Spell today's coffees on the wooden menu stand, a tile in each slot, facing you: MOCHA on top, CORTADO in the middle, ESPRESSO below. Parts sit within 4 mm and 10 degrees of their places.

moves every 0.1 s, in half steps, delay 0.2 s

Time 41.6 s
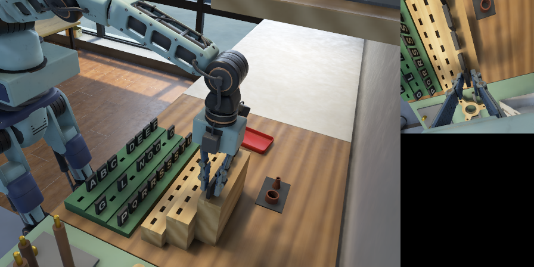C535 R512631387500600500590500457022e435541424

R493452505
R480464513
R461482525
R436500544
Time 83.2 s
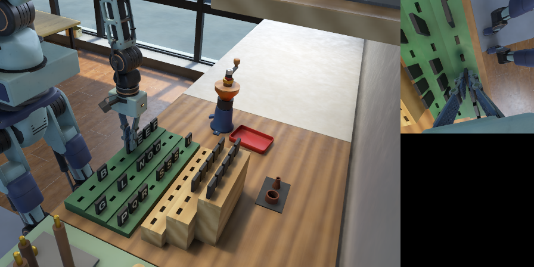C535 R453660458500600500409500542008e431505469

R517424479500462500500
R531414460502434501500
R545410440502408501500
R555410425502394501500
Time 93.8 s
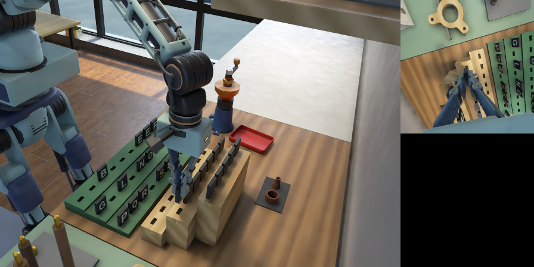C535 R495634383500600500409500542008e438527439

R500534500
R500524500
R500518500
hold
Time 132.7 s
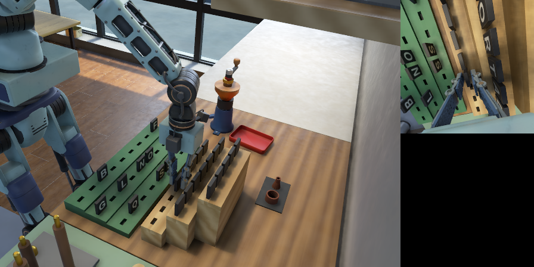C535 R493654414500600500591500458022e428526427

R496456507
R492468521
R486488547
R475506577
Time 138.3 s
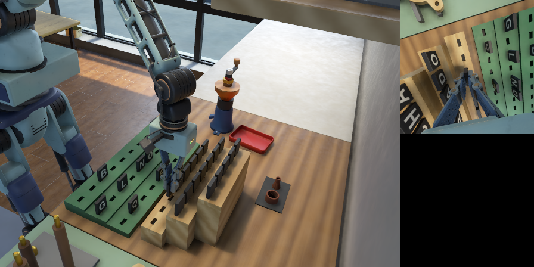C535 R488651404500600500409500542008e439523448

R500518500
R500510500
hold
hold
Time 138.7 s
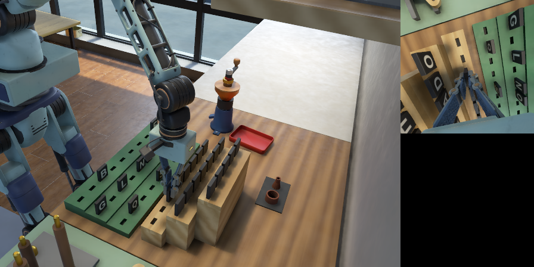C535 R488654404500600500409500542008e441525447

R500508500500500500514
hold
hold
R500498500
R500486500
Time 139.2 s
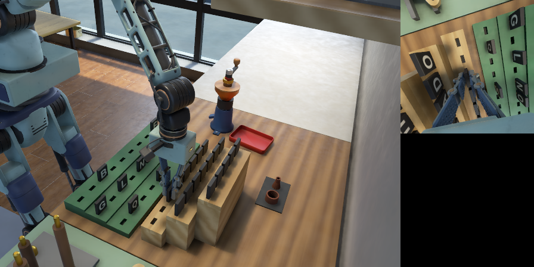C535 R488655404500600500409500542022e441525447

R500466500
R497452505
R495448515
R488462532
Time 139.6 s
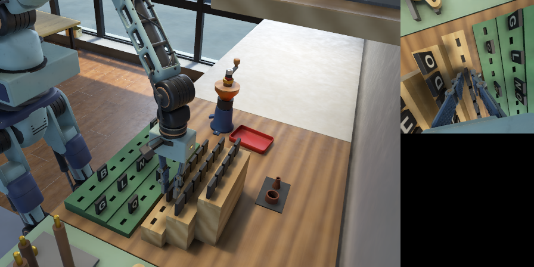C535 R488651404500600500409500542022e439521449

R484486550
R478506567
R473514576
R473516578
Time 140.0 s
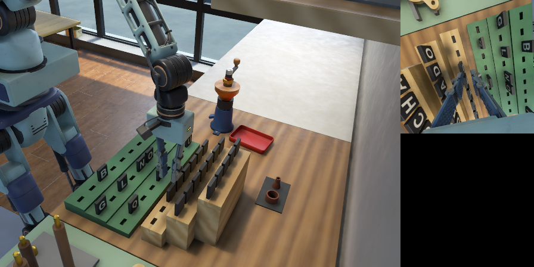C535 R486645413500600499409501542022e436514455

R475518573
R481520557
R486520538
R492516521501502503500
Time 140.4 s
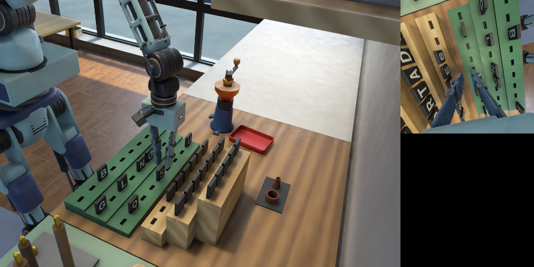C535 R480648429501600499409501542022e435511463

R497510510
R499506502
hold
hold
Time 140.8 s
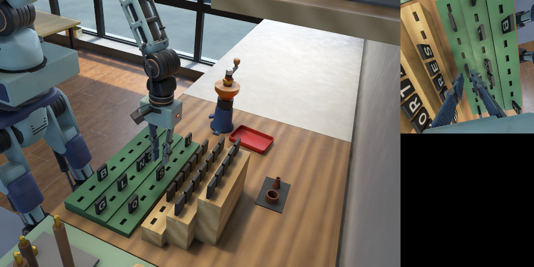C535 R479651433499600500410500543022e436512464

hold
R500518500
R500536500
R501548498500498500500
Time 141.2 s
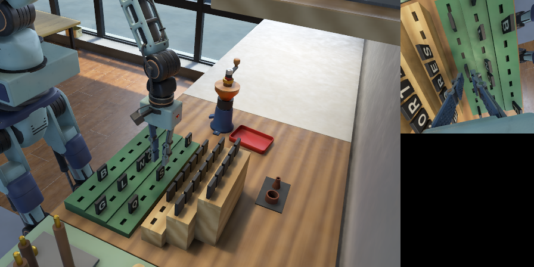C535 R479653433499600500410500543022e437512463

R501548498
R500536500
R500520500501500498478
R500508500
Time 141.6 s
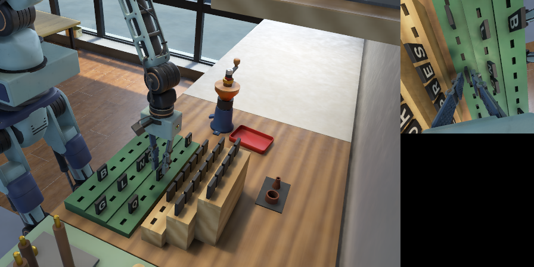C535 R479662433499600500409499542022e441519461

R500504500
hold
hold
hold
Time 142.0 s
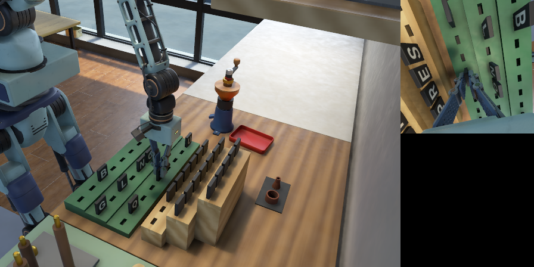C535 R479663433500600500409500542008e441519460

hold
R500488500
R500472500500498500500
R501444494500482500500
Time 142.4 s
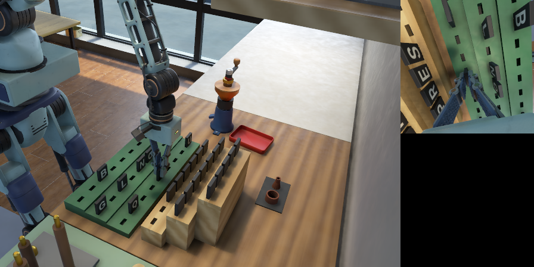C535 R479663433500600500409500542008e441519460

R502424487500462500500
R503416475500432500500
R504420464500408500500
R507438454502398501500
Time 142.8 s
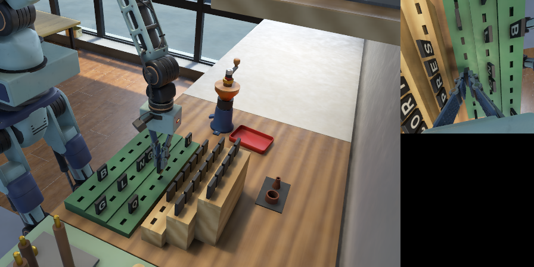C535 R479648430500600500401501513008e433509460

R508460453502394501500
R508484453500392500500
R507496450500392500500
R507500450500394500500
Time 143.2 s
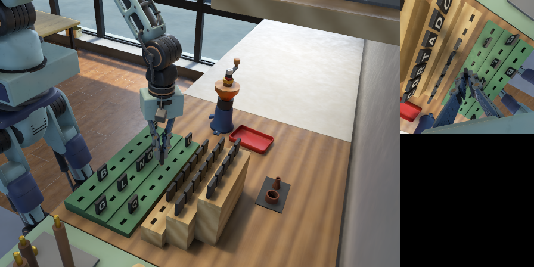C535 R481638421500600500415500448008e425507450

R508502453501394498500
R508500453501392498500
R506500452501392498500
R508500453499394497500
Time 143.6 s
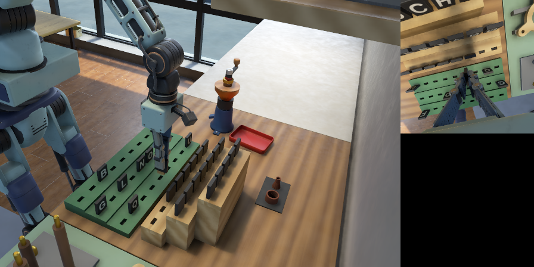C535 R482638410500600500479500402008e422511437

R507502454499394497500
R506500456500392500500
R506500461500398500500
R504502469501420498500
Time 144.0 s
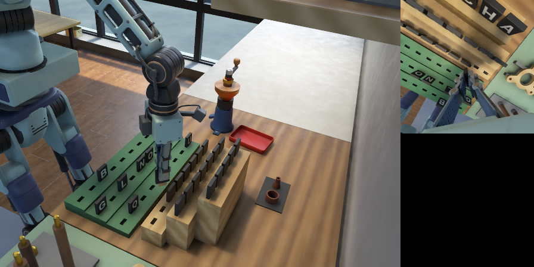C535 R483638399500600500564500423008e418516427

R503506481501448498500
R502506492498474499500
R501506498
hold
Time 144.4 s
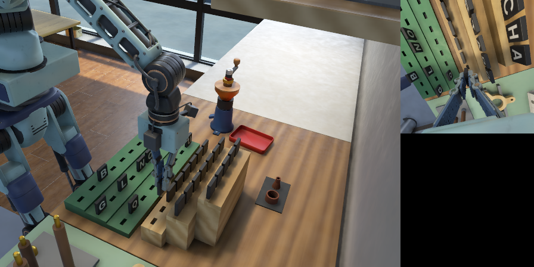C535 R484639394500600501590500456008e416520421

R499500502500500500500
hold
R500500500
R500504500
R500518500
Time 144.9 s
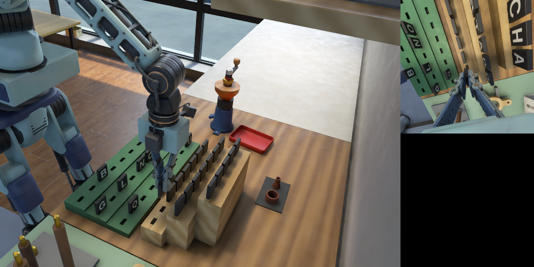C535 R484639394500600500591499458008e416520421

R500532500
R498546499
R498552499
R500546500
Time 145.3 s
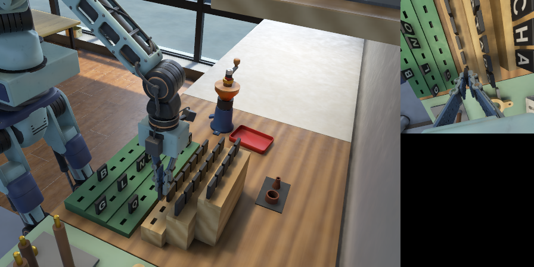C535 R484646394500600500591500458008e418523420

R502534501
R500522500
R498518499
hold
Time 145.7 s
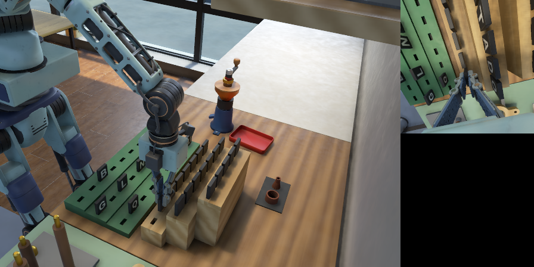C535 R484654394500600500591499458008e421528419

R500506500
hold
hold
R500506500502500501514
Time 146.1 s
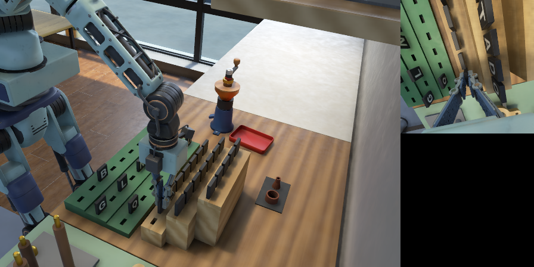C535 R484654394500600499591499458008e421528419

hold
hold
hold
hold
hold
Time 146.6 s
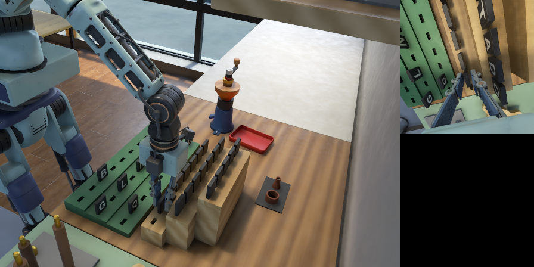C535 R484655394500600500591500458022e421529418

R498494499
R498486499
R500472500
R502456501e483478503
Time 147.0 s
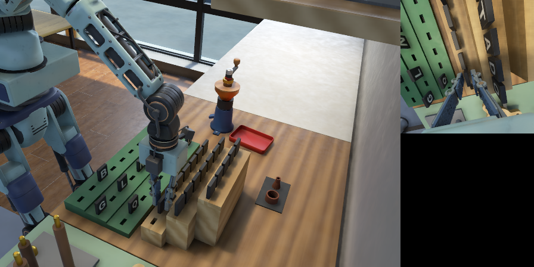C535 R484653394500600500591500458022e420528418

R498456508
R494468521
R486486547
R479500579
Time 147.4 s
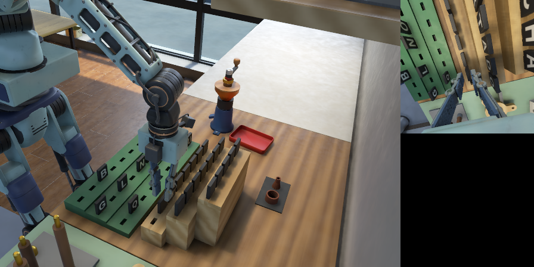C535 R483645396500600500591500458022e417522420

R472510602
R467512615
R465512619
R465512621
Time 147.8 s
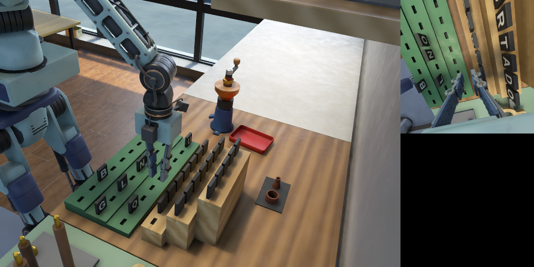C535 R478647417500600500591500458022e418514429

R467512615
R469512607
R474512588
R484512559
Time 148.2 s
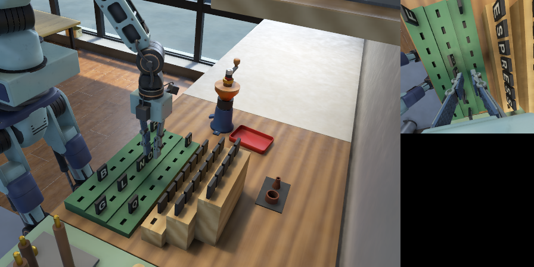C535 R470650445500600500591499458022e421507441

R491510531
R496508512
hold
hold
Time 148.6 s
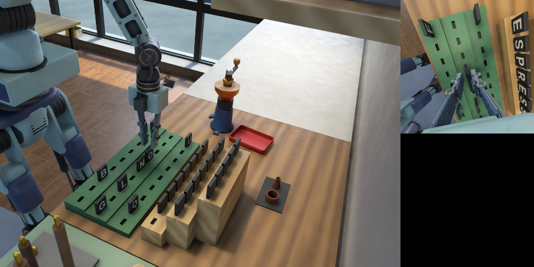C535 R469651451500600500591500458022e423506446

hold
R500516500
R500532500
R500542500
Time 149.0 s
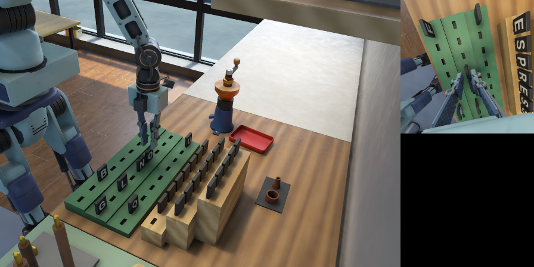C535 R469653451500600500591500458022e424507445

R499542497498502499500
R501530498
R500516500500500500478
R500506500
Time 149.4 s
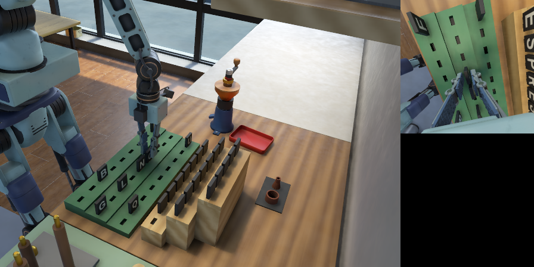C535 R469661451500600500590500457022e430512446

R500504500
hold
hold
hold
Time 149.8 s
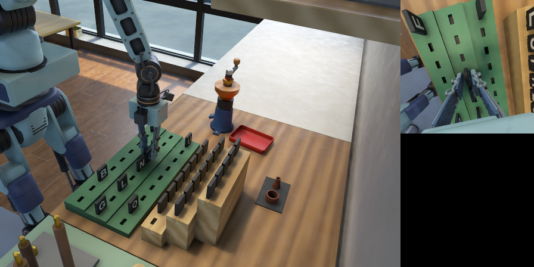C535 R469662451500600500591500457022e430513445

hold
hold
hold
R500480500
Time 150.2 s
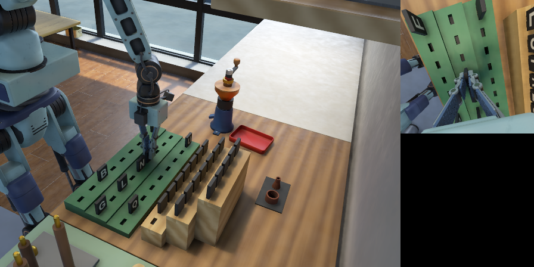C535 R469662451500600500591500457008e430513445

R499454497500504500500
R501420489500518500500
R504400478500538500500
R507412459500568500500
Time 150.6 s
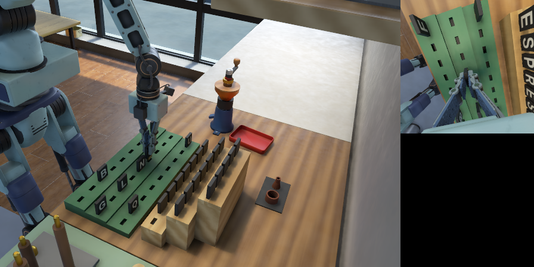C535 R469649449501600500586499449008e424507446

R512442439502592501500
R515472425502604501500
R515492416499608502500
R515500416499606502500
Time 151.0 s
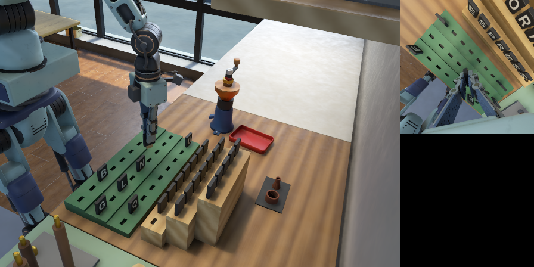C535 R471639437501600500543500410008e416501447

R517502417498604499500
R515500416498606499500
R514500418497606501500
R515500416499608502500
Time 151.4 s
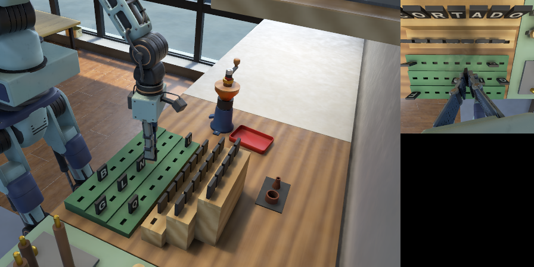C535 R474639419500600500465500406008e420504445

R515502416500606500500
R515500416498606499500
R515500416497606501500
R516500423497606501500
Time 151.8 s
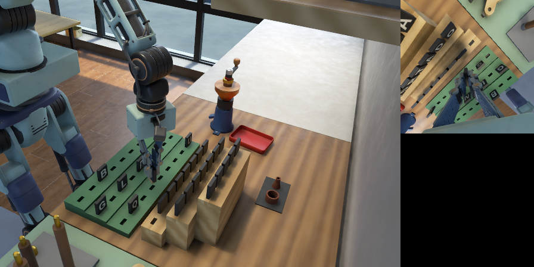C535 R477639400500600501408500461008e426511443

R514502431498600499500
R510502449498578499500
R504504469498552499500
R503506486498526499500
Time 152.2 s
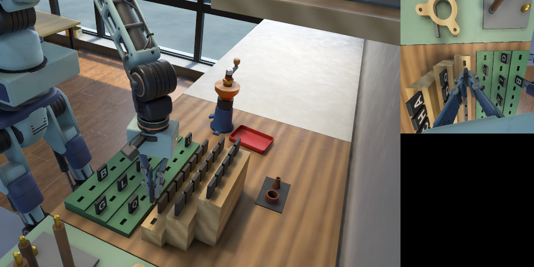C535 R479639386500600501405500531008e432519440

R500506496500508500500
hold
hold
hold
